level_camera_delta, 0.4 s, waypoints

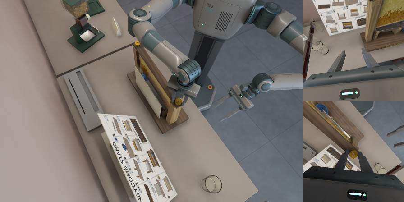R 142 839 394, 0 100 0, 91 0 -42, 41. L 365 941 371, -62 72 -31, -40 4 91, 66. Base. Camera 1178, 1 91 42, 100 -1 0

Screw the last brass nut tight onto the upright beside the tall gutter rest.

R499501500500402499484 L500500500500500500500 B500500500
